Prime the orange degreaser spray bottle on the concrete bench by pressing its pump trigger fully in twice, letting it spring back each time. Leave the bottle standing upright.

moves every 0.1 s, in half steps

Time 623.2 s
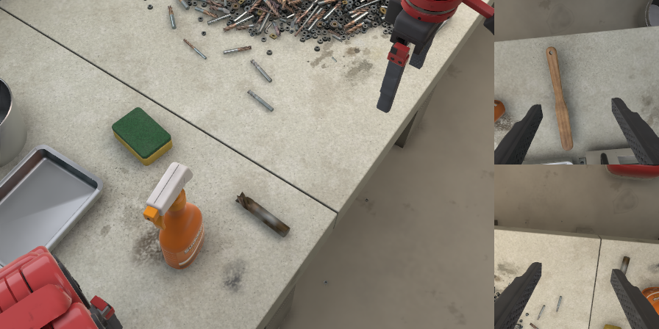C559 R550659379500600500442500418080e586597346 L454678289500600500443500418080e485610250

R501498498 L501498498
R491508496501500504500
R474524497504498507500e489538499 Le498494507
R449550497509498516500e487564491 L503498495e497494505
R425574498515496523500e487582483 Le500500500
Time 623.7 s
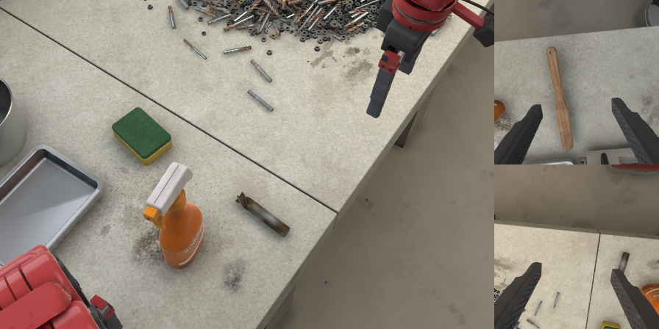C559 R545664379496600502443499418080e585601346 L454678289500600500443500418080e485610250

R420576497516498527500
R434558495515498523500
R448536493511496518500e489552482 Le499498502
R460520497510494514500e476568480 Le500498506
R470520498507498511500e460588476
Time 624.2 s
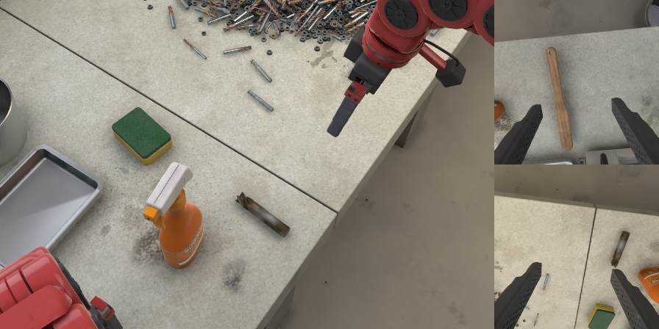C559 R534673378483598510446499416080e584613342 L454678289500600500443500418080e485610250

R476524494506500509500e452592468
R478526496505502509500e451582466
R482526495505502509500e456568467
R480524495505500509500e461556469
R469528494509500512500e448562454
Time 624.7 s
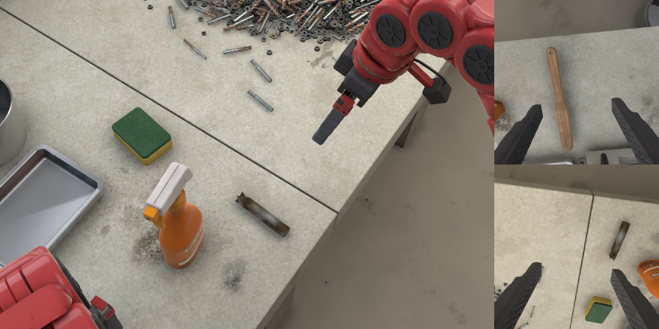C559 R529678378477596513445498416080e576628335 L454678289500600500443500418080e485610250

R456540489513500517500e433578431
R441550483518500522500e424586411
R434558477522498527500e419598394
R429558470527498530500e422600380
R432552463532500535500
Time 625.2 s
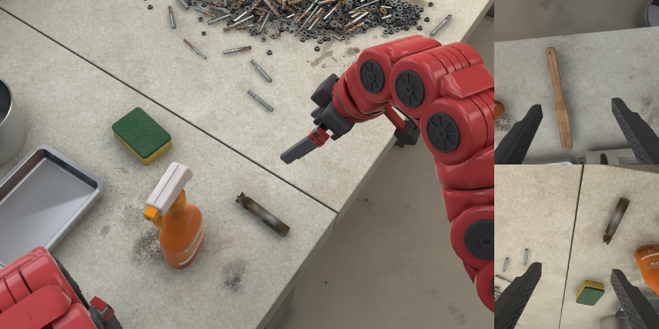C559 R517687375461589523447499415080e563644320 L454678289500600500443500418080e485610250

R438546457535500536500
R446532453535500538500
R451520449536500540500e486604379 Le497496505
R456508446534498541500e503610391
R459496443532496543500e517606402
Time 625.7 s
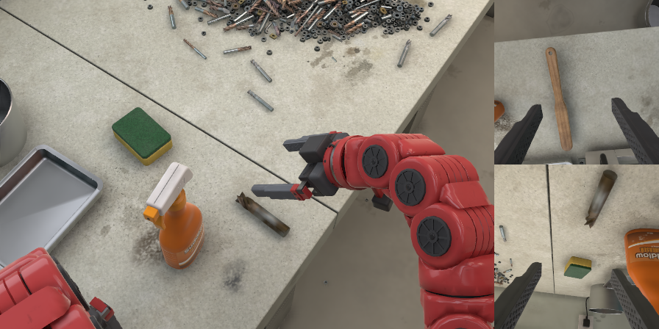C559 R506694366440570540447503415080e556661295 L454678289500600500443500418080e485610250

R458484439531492545500e526584406
R462478438527490546500e533570414
R464474437525490547500e539568421
R464470435523490548500e538564427 L501498498
R462464438522490550500
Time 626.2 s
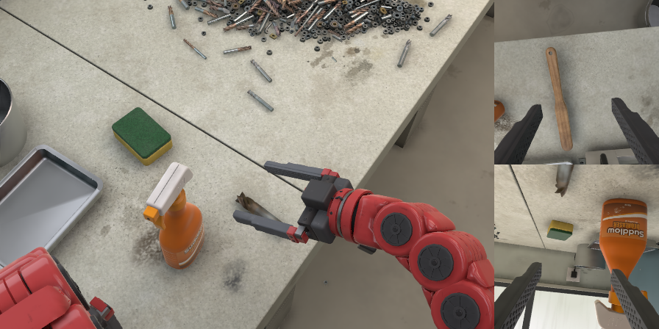C559 R499691354421542545452503412080e562676278 L454678289500600500443500418080e485610250

R464464435522490550500
R462458436520490551500
R464458437520490551500
R468458444518492545500
R475470453514492538500
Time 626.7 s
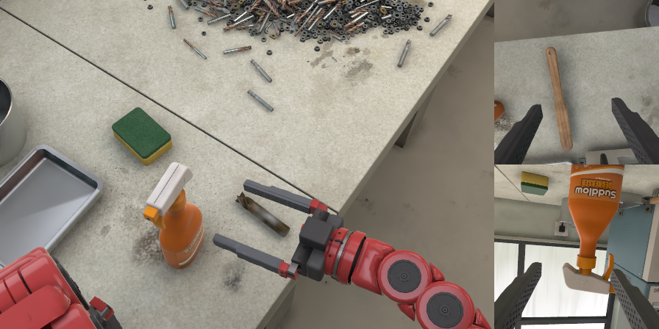C559 R492684343410509543457501410080e569686267 L454678289500600500443500418080e485610250

R483478467509496526500
hold
hold
hold
hold
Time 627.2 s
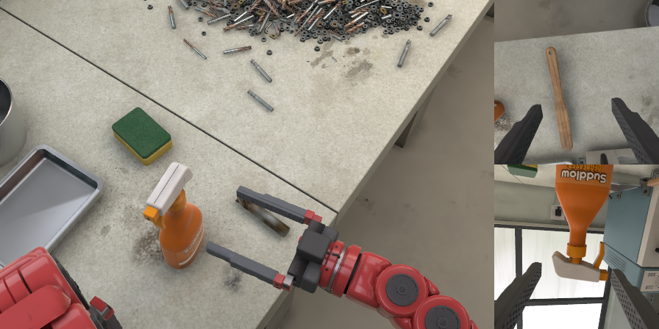C559 R490682340409500542458500409080e571690265 L454678289500600500443500418080e485610250

hold
hold
hold
R501496498
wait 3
R482504501
R459510503500498500500
R432514508
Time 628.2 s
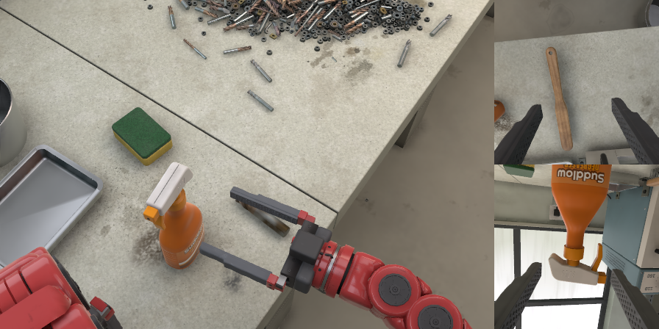C559 R487683340409500541459500409080e570690266 L454678289500600500443500418080e485610250

R415516515
R408510527
R407508532e455492564
R424500531e459488561
R443500528500500500490e469488552
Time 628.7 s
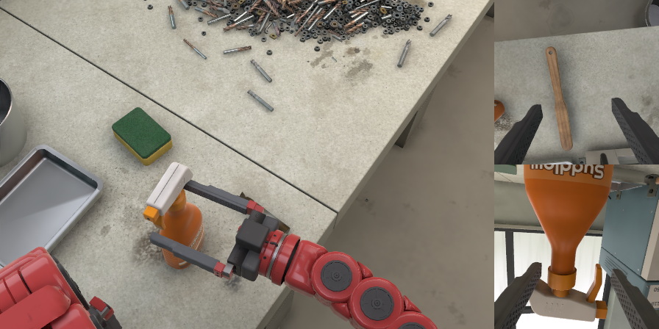C559 R469684345409499541459500409080e563690276 L454678289500600500443500418080e485610250

R467498517e482490534
R487500512499500498472e492496523
Re495498514
R502494506
hold
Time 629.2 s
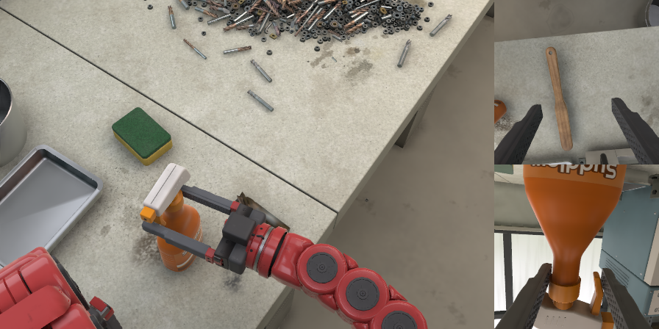C559 R466685347409500540460500409057e561689280 L454678289500600500443500418080e485611250

R503494503
hold
R504494499502500501490
hold
hold
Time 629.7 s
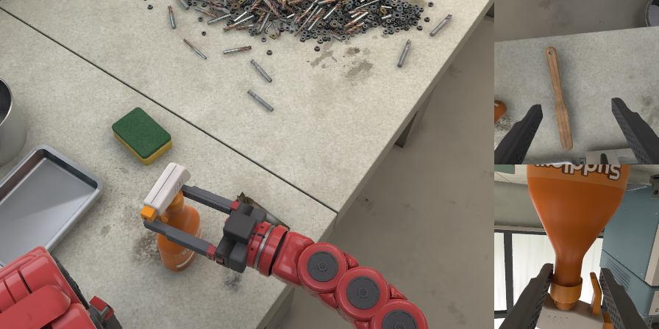C559 R467685347409500540460500409053e561690280 L454678289500600500443500418080e485611250

R502494499500500500490
R502494499500500500490
R502494499500500500490
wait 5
R503492497
hold
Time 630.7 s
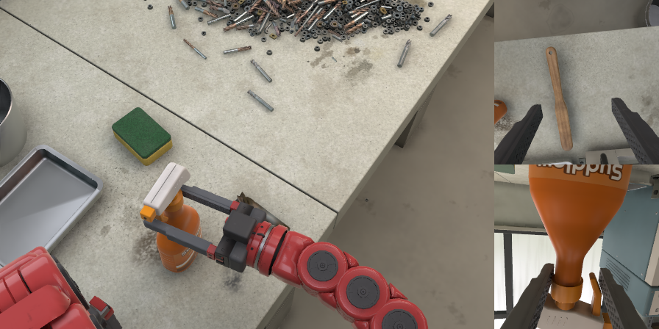C559 R467685347409500540460500409052e561689281 L454678289500600500443500418080e485611250

hold
hold
hold
R502494499501500502524
hold
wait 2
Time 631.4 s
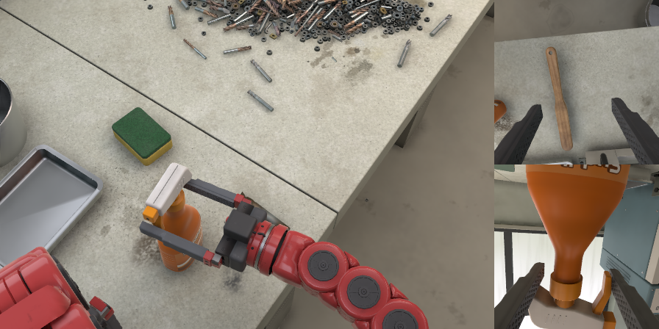C559 R467684347409500540460500409076e561689281 L454678289500600500443500418080e485611250

hold
hold
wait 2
R502498499500500500460
R502498499500500500460
R502498499500500500460
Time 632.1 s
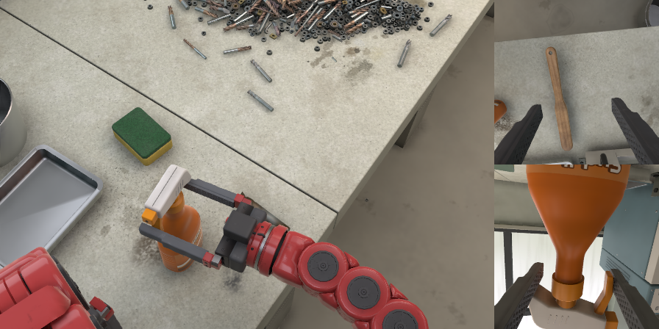C559 R467684347409500540460500409069e561690281 L454678289500600500443500418080e485610250

hold
R502498499500500500467
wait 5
R501500498
hold
hold
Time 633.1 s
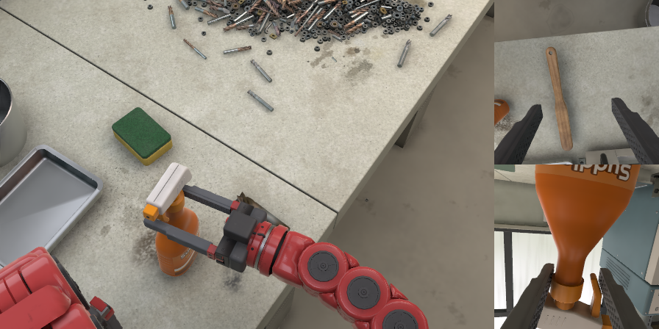C559 R467684347409500541459501409052e561690281 L454678289500600500443500418080e485610250

hold
R498500492498500501510
R494500485498500501518
R492500479
R492496477500500500510
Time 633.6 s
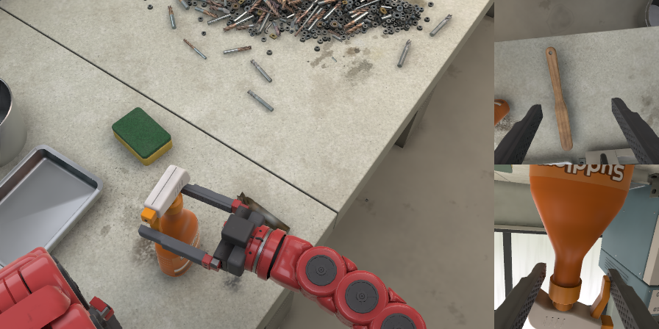C559 R466685346409500541459500409070e561690279 L454678289500600500443500418080e485610250

R495496483
hold
hold
hold
hold
R501496496
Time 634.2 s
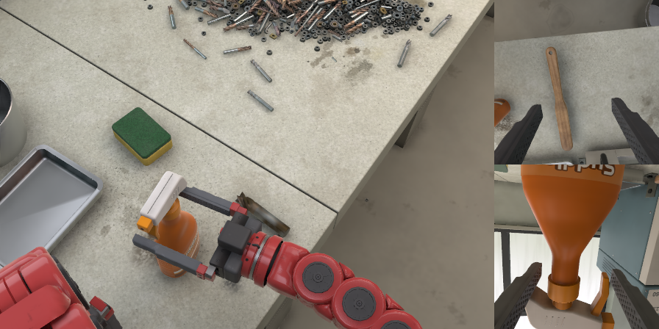C559 R465685344409500541459500409080e560689278 L454678289500600500443500418080e485610250

R500496494
R498496492
R498496492
hold
hold
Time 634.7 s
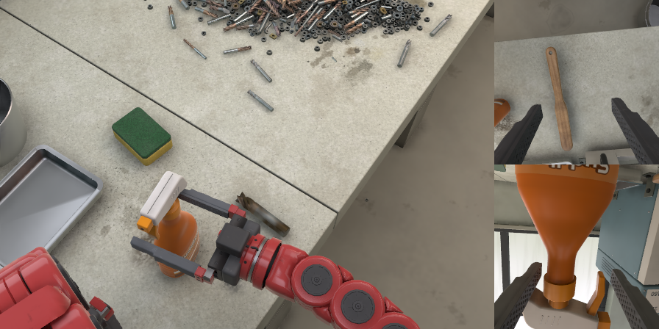C559 R465685343409500541459500409080e560689277 L454678289500600500443500418080e485610250

hold
R501498498
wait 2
R518500491
R537504484
R562504471
R583504463e537508438
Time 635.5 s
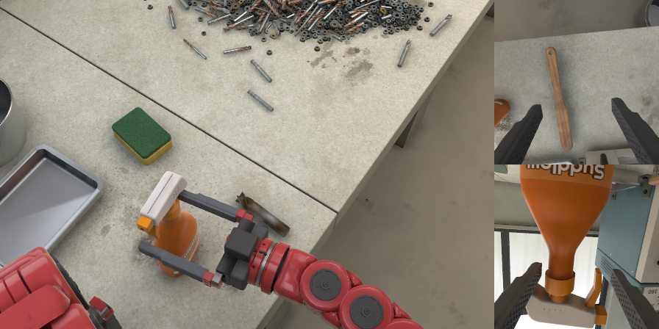C559 R468685341408500540460500408080e562690274 L454678289500600500443500418080e485610250

R597500459
R598500457
R586498464
R565498472
R541498483
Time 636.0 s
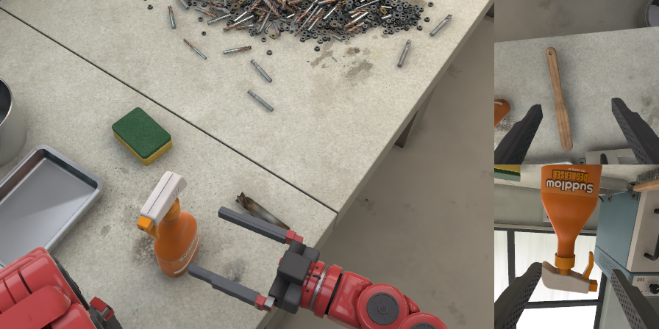C559 R485686333409500541459500409080e570691261 L454678289500600500443500418080e485610250

hold
hold
hold
hold
hold
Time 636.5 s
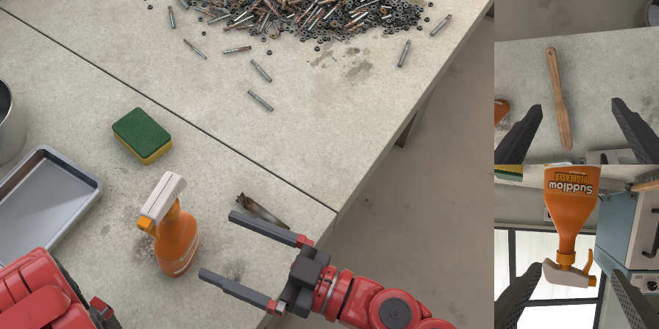C559 R487686332409500541459500409080e572691260 L454678289500600500443500418080e485610250

hold
hold
hold
hold
hold
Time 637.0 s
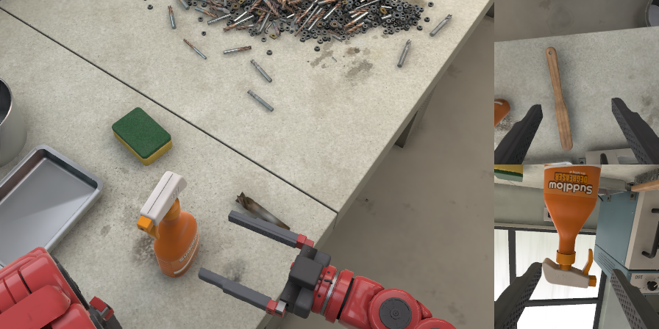C559 R487686332409500541459500409080e572691260 L454678289500600500443500418080e485610250

done
